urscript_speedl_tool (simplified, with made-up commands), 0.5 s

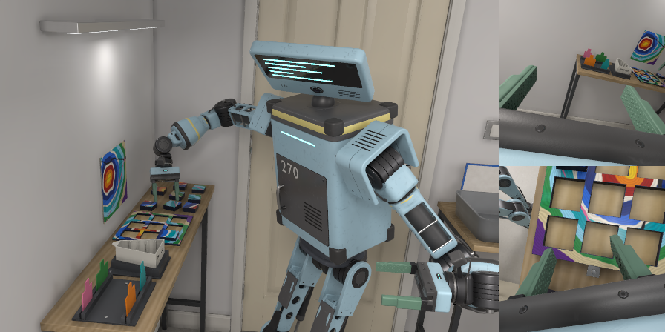R -287 692 1638, 15 86 -48, -96 0 -29, 71. L 312 523 838, -98 7 16, 16 -5 99, 110. Base. Camera 782, 2 31 95, 100 -5 0

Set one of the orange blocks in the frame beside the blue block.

right: speedl(in_tool([-0.091, -0.007, -0.054, -0.36, -0.07, 0.62]), a=5)
right: rq_move(91)
left: speedl(in_tool([0.000, 0.000, 0.000, 0.00, 0.00, 0.00]), a=5)
left: rq_move(0)
set_base([0.000, 0.000, 0.000])
